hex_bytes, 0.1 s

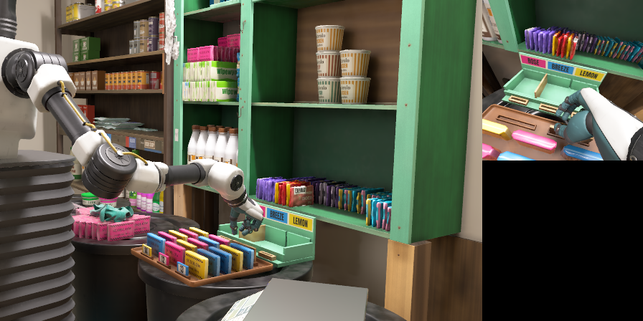R 4 361 1490, -24 89 39, 86 1 51, 12, tips 15 33 125, 24 60 125, 6 60 125, -10 40 66, -22 39 60. Base. Camera 1087, 0 11 99, 100 -2 0

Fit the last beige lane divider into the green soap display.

7DB7EB81E8278087BDE1F800800800800800800800800800800800800800800800800800800
